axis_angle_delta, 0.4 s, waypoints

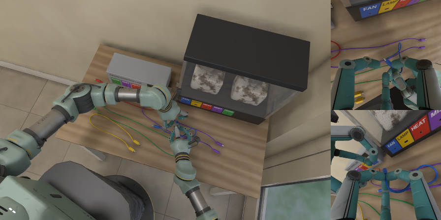R 562 -91 95, 76 57 -33, -9 -41 -91, 2, tips 0 -11 132, 8 4 132, -7 3 132. L 580 -63 119, 17 -30 -94, 45 -82 35, 28, tips 0 22 133, 19 -11 132, -19 -11 133. Base. Camera 245 -186 1101, 33 17 -93, 54 -84 4

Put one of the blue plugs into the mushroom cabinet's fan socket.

right position: 1.0 0.3 -0.6; rotation: 0.54 -0.07 -0.84 4.2; gripper: 0.0; thumb: 0.0 0.9 -0.6; index: -1.4 -0.8 -1.1; middle: 1.3 -0.7 -1.1
left position: -0.5 1.0 1.5; rotation: 0.13 -0.36 0.92 1.6; gripper: 2.8; thumb: 0.0 0.0 0.0; index: -0.1 0.0 0.0; middle: 0.0 0.0 0.0
